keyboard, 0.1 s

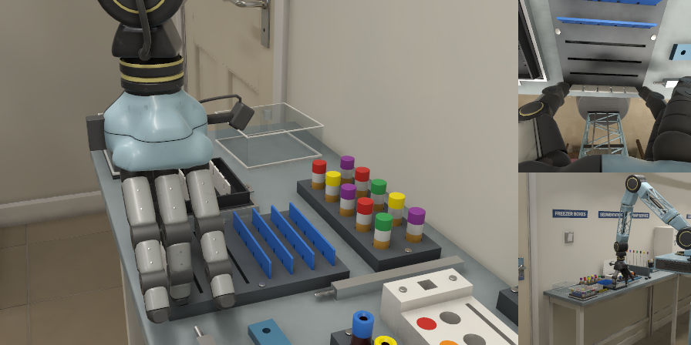R -99 330 542, 0 100 -2, 35 -2 -94, 123, tips 0 -74 176, 30 122 159, 0 72 178, -30 124 157. Camera 370, 1 41 91, 100 -1 0

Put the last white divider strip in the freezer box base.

> x6 middle 0 -1 0
